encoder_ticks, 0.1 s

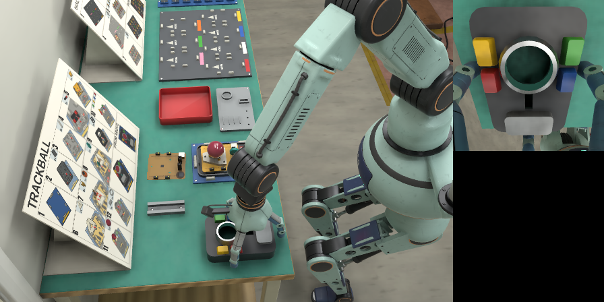R joints -37 28 108 -11 37 158, 354 284 23, -1 -1 -100, -39 -92 1, 135, tips 0 -75 147, 65 38 146, -65 38 147. Torso joints 189. Base. Camera 385 809 972, 3 -63 -78, -100 -5 1
1630,2365,3273,1922,2469,3847,135,0,-75,147,65,38,146,-65,38,147,189,0,0,2048

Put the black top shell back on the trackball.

1630,2368,3275,1921,2462,3849,135,0,-76,147,65,38,146,-65,37,146,189,0,0,2048
